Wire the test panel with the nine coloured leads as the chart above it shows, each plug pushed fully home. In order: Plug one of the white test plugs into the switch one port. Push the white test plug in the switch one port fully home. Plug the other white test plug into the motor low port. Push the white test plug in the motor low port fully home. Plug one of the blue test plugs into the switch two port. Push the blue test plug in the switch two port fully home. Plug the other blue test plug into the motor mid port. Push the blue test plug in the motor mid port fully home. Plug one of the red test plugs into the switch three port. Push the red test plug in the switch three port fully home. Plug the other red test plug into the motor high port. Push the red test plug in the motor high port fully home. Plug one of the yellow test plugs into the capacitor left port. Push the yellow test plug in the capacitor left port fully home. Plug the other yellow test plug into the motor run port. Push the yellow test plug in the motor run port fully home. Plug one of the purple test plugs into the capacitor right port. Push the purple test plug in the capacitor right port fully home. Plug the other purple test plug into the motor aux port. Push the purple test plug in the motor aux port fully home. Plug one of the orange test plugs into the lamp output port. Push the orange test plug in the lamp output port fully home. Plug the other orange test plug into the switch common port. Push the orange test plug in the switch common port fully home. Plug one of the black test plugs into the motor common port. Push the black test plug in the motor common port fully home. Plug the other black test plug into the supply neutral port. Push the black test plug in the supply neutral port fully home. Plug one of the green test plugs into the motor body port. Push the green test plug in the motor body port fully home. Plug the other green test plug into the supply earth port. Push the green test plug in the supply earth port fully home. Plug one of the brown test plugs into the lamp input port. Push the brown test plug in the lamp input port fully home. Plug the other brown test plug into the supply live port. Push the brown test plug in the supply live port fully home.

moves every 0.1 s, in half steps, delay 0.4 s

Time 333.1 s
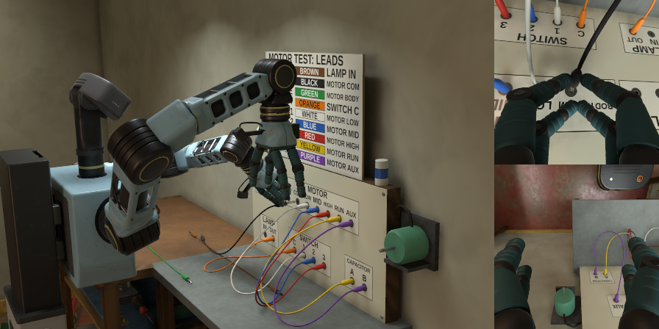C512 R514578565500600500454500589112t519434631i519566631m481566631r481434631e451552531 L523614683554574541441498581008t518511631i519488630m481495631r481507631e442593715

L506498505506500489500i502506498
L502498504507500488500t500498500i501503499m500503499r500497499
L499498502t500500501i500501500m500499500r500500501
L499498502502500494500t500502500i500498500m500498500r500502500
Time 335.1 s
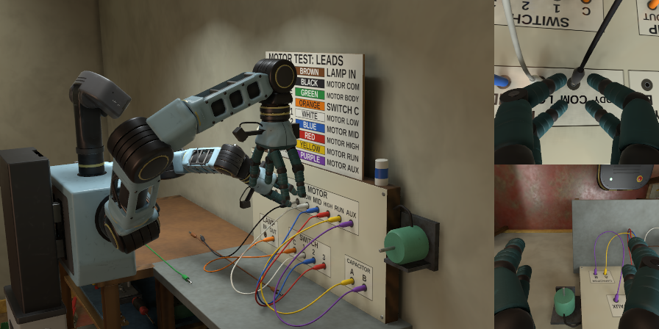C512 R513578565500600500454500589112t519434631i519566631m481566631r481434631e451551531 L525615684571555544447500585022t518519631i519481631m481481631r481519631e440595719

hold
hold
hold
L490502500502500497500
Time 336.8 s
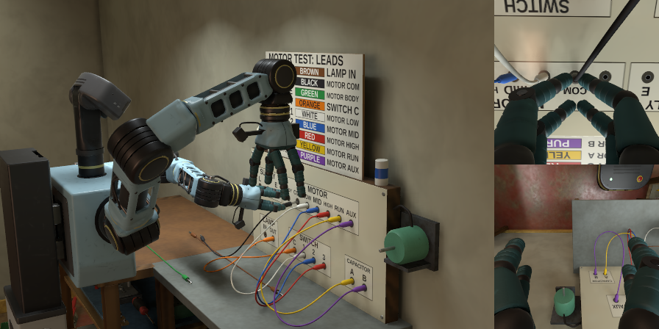C512 R513578565500600500454500589112t519434631i519566631m481566631r481434631e451552531 L521616682587523545454500589005t518509632i519488632m481492631r481508631e436599725

Lt500475484
hold
hold
L500494500
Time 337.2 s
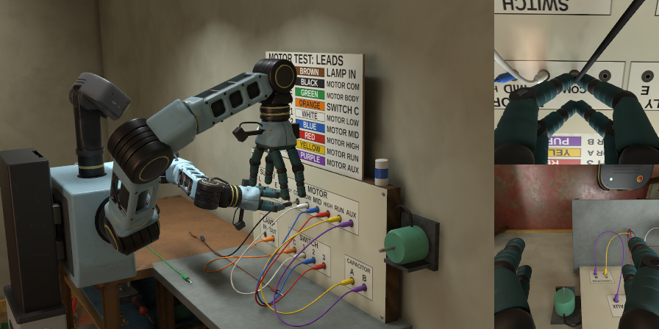C512 R514578565500600500454500589112t519434631i519566631m481566631r481434631e451552531 L521616682587521545454500589001t518507631i519490631m481495630r481505630e436599725

L501490498
L504488498
L506490502
L509494504
L514496508
L516498509
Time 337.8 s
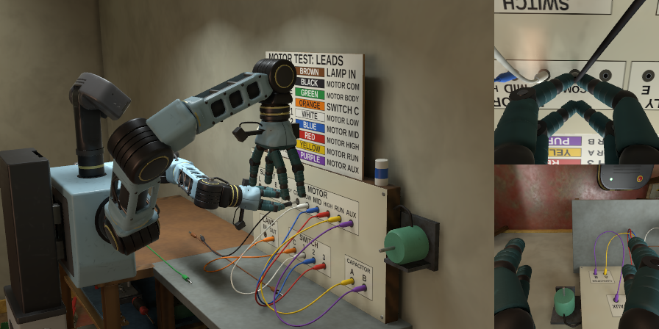C512 R513578565500600500454500589112t519434631i519566631m481566631r481434631e451552531 L521616682587521545454500589001t518507631i519490630m481495630r481505630e436599724

L519498512
L517498511
L519498512
L523500513
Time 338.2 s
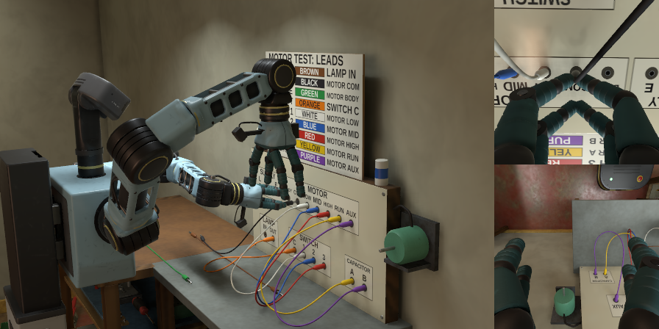C512 R513578565500600500454500589112t519434631i519566631m481566631r481434631e451552531 L522615682587521545454500589001t518507630i519490630m481495630r481505630e436598724

L528500516501500498500
L531500519
L534502521
hold
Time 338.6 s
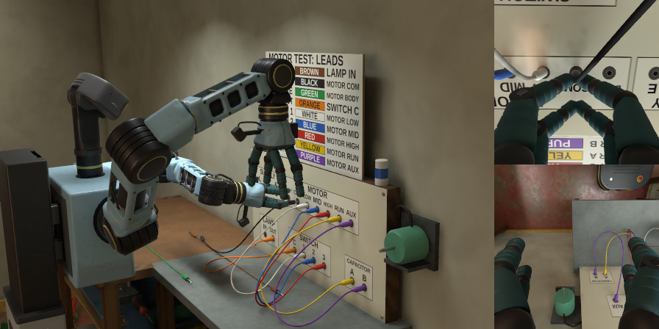C512 R513577565500600500454500589112t519434631i519566631m481566631r481434631e451552531 L524615683587522545454500589001t519507630i519490630m481495630r481505630e436598724

L519502512t500475485i500535475m500533474r500467474
L508500506t500483490i500527484m500524483r500476483
L500500503t500499498i500508496m500504496r500497496
L497500500t500510501i500493501m500488501r500512501
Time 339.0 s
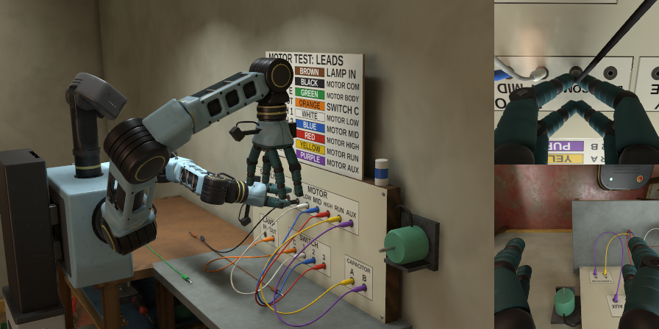C512 R512577565500600500454500589112t519434631i519566631m481566631r481434631e451552531 L526614684587522545454500589001t519507630i519490630m481495630r481505630e437598724

Lt500511501i500490501m500486501r500514501
L494500501t500511502i500489502
Lt500505501i500493501
Lt500501500i500498500
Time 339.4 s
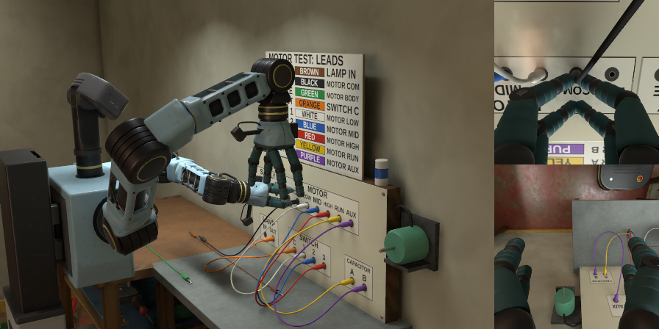C512 R513578565500600500454500589112t519434631i519566631m481566631r481434631e451552531 L526615684587522545454500589002t519508630i519490630m481495630r481505630e437599724

L496498499
Lt500499500
hold
L496498499
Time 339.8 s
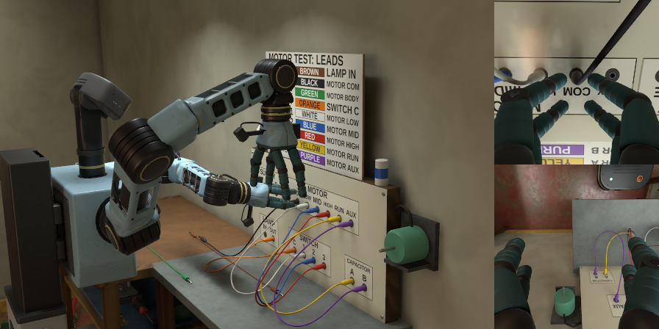C512 R514578565500600500454500589112t519434631i519566631m481566631r481434631e451552531 L526615684587521545454500589023t519520631i519481631m481482631r481518631e437599724

L491496498
L480492493499500502500
L465484486497500508500
L451474482492500514500
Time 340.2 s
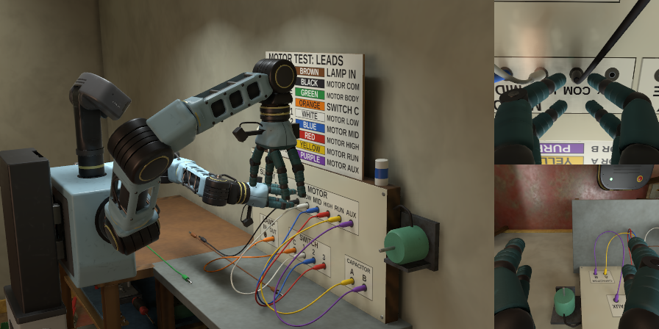C512 R514578565500600500454500589112t519434631i519566631m481566631r481434631e451552531 L526615684587521545454500589023t519519631i519481631m481481631r481519631e437599724

L435466486487498523500
L423466502484494531500e484474518
L415472529481492535500e470478533
L409482557481488535500e456482544
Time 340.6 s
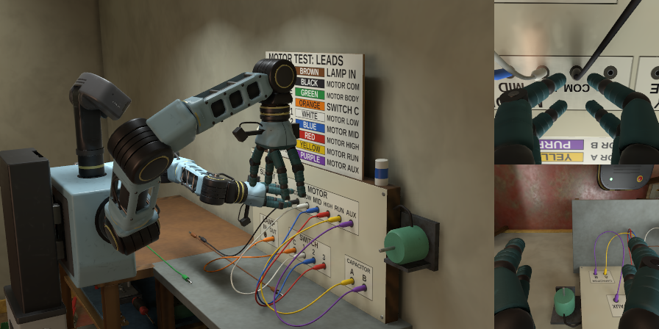C512 R514578565500600500454500589112t519434631i519566631m481566631r481434631e451552531 L524614683587522544454500589022t519519631i519481631m481481631r481519631e436598724

L405494581482484534500
L408504598483480529500
L412516612485474523500
L418528624488468519500
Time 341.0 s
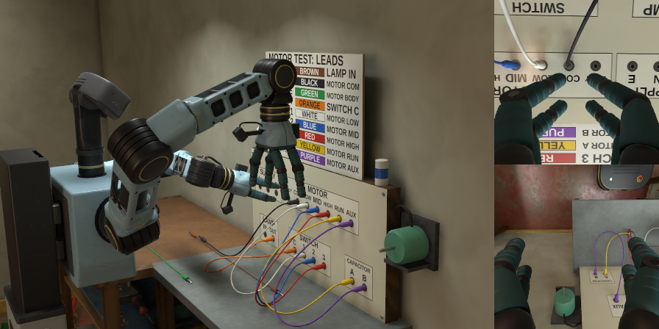C512 R513578565500600500454500589112t519434631i519566631m481566631r481434631e451551531 L512609682581539543453500588022t519519631i519481631m481481631r481519631e434595727

L422536632492464511500
L426542637494462508500
L426546640495460506500
L426548640495458506500e398518535
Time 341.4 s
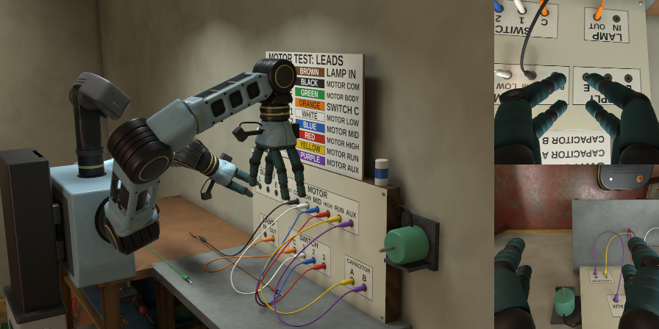C512 R513578565500600500454500589112t519434631i519566631m481566631r481434631e451552531 L497610697569556546444501583022t519519631i519481631m481481631r481519631e423595737

L426550640496456505500e398514528
L426554637496450505500
L425556634498444503500
L425560631499438502500
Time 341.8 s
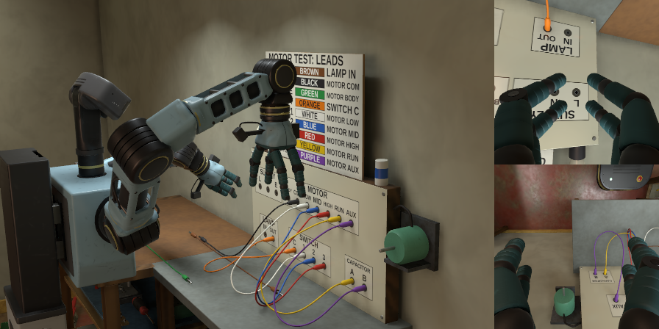C512 R513578565500600500454500589112t519434631i519566631m481566631r481434631e451552531 L485617719556562555429501571022t519519631i519481631m481481631r481519631e407600746

L425562631502434501500
L425564629502432501500
L426564627502432501500
L428564624502432501500
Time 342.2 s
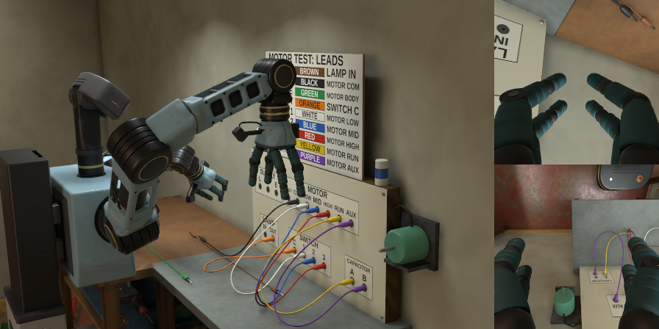C512 R513578565500600500454500589112t519434631i519566631m481566631r481434631e451552531 L473625742538564566413501549022t519519631i519481631m481481631r481519631e391602750

L434562620502434501500e493510500
L438558614500434500500
L443556608500436500500
L449556594501442498500
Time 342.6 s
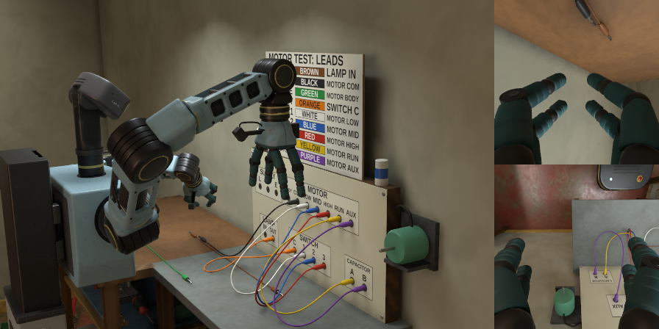C512 R513578565500600500454500589112t519434631i519566631m481566631r481434631e451552531 L460636764511565575401500514022t519519631i519481631m481481631r481519631e383605750

L457554580503452500500
L467548560503466500500
L478538539
L487526520500492500500
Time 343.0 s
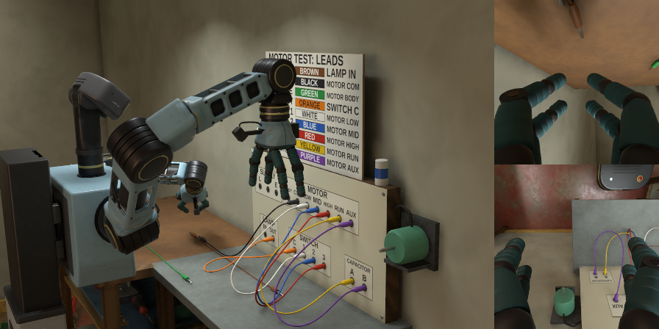C512 R513578565500600500454500589112t519434631i519566631m481566631r481434631e451552531 L449646783482565574403500477022t519519631i519481631m481481631r481519631e383607750

hold
hold
hold
hold
